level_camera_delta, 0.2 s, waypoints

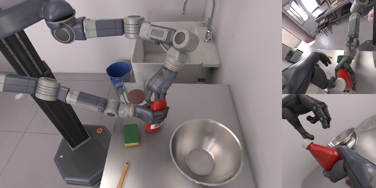R 51 679 515, 89 16 42, 44 -18 -88, 17, tips 15 25 124, 21 64 123, 4 52 127, -12 55 121, -27 65 109. L 15 566 482, -2 100 0, 78 2 63, 44, tips 16 -20 121, 24 -79 125, 6 -79 125, -10 -40 66, -22 -39 60. Camera 793, -6 75 66, 100 8 0

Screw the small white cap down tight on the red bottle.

R498497487507501496485t505538485i500499500m502484492r500501500l499498500 L504504506501496500517t508517500i500500500m500501500r500500499l501500499
